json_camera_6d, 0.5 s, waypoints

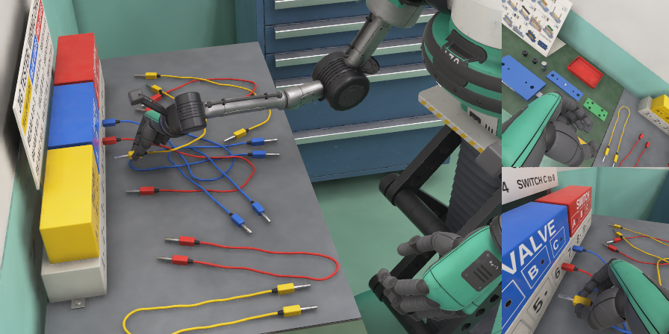R -243 -34 1476, -53 71 47, -14 -61 78, 2, tips 15 34 124, 16 57 125, 6 45 63, -10 42 56, -22 42 51. L 178 117 839, -45 3 89, 55 -78 30, 25, tips 15 -26 124, 21 -67 126, 4 -67 125, -12 -68 122, -27 -69 109. Base. Camera 939, -3 -78 -62
{"right": {"position": [-0.243, -0.034, 1.476], "rotation": [-0.838, -0.345, -0.422, -0.139, -0.614, 0.777], "gripper": 0.002, "thumb": [0.015, 0.034, 0.124], "index": [0.016, 0.057, 0.125], "middle": [0.006, 0.045, 0.063], "ring": [-0.010, 0.042, 0.056], "little": [-0.022, 0.042, 0.051]}, "left": {"position": [0.178, 0.117, 0.839], "rotation": [-0.703, -0.630, -0.330, 0.554, -0.776, 0.302], "gripper": 0.025, "thumb": [0.015, -0.026, 0.124], "index": [0.021, -0.067, 0.126], "middle": [0.004, -0.067, 0.125], "ring": [-0.012, -0.068, 0.122], "little": [-0.027, -0.069, 0.109]}, "base": [0.000, 0.000, 0.000]}

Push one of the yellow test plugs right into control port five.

{"right": {"position": [-0.248, -0.032, 1.477], "rotation": [-0.839, -0.347, -0.419, -0.129, -0.621, 0.773], "gripper": 0.000, "thumb": [0.017, 0.050, 0.119], "index": [0.019, 0.041, 0.119], "middle": [0.006, 0.045, 0.063], "ring": [-0.010, 0.042, 0.057], "little": [-0.021, 0.042, 0.051]}, "left": {"position": [0.178, 0.117, 0.838], "rotation": [-0.703, -0.630, -0.330, 0.554, -0.776, 0.301], "gripper": 0.026, "thumb": [0.015, -0.026, 0.124], "index": [0.021, -0.066, 0.126], "middle": [0.004, -0.067, 0.125], "ring": [-0.012, -0.068, 0.122], "little": [-0.027, -0.070, 0.109]}, "base": [0.000, 0.000, 0.000]}
